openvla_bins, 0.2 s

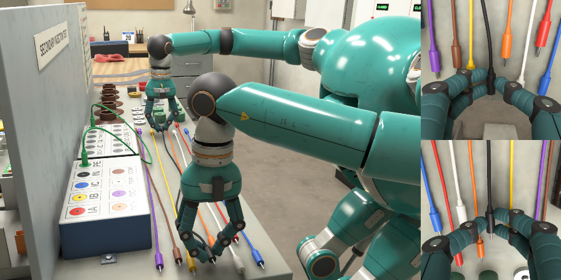R -150 -44 1156, -3 94 34, -97 6 -23, 7, tips 0 -13 146, 12 11 147, -12 11 147. L -1 166 585, -3 95 32, 97 -5 24, 7, tips 0 13 145, 12 -12 146, -12 -11 147. Base. Camera 1189, 1 -94 -34

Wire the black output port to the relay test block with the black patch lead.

122 119 117 128 118 149 0 128 128 128 128 128 128 128 128 128 118 112 134 119 124 149 0 128 128 128 128 128 128 128 128 128 128 128 128
